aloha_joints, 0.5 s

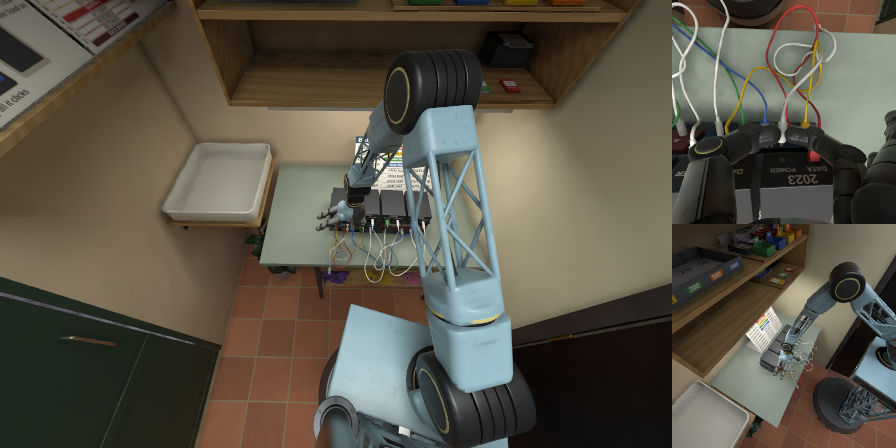R joints -28 49 4 111 5 20 -77, 572 338 106, -3 8 -100, -22 97 9, 3, tips 0 -16 159, 30 125 156, 0 11 161, -30 126 155. Torso joints 700. Base. Camera 8 224 999, 53 16 -83, 28 -96 0
[-0.482, 0.851, 0.078, 1.932, 0.082, 0.341, -1.343, 0.02, 0.000, -0.016, 0.159, 0.030, 0.125, 0.156, 0.000, 0.011, 0.161, -0.030, 0.126, 0.155, 0.700, 0.000, 0.000, 0.000]

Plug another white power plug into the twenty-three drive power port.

[-0.481, 0.869, 0.072, 1.884, 0.077, 0.353, -1.336, 0.00, 0.000, 0.003, 0.146, 0.030, 0.126, 0.155, 0.000, -0.018, 0.140, -0.030, 0.126, 0.155, 0.700, 0.000, 0.000, 0.000]
